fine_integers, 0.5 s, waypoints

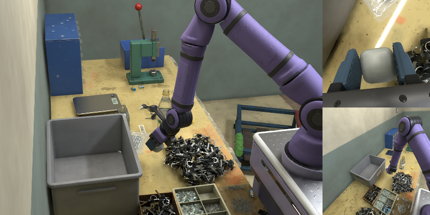R 678 -420 106, 35 -46 -82, -79 -62 1, 47. Camera 1005 961 1060, -21 -85 -49, -97 23 3
67793,-41970,10602,24846,-12062,7779,4685

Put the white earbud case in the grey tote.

69745,-41844,19225,24487,-12487,7759,3713
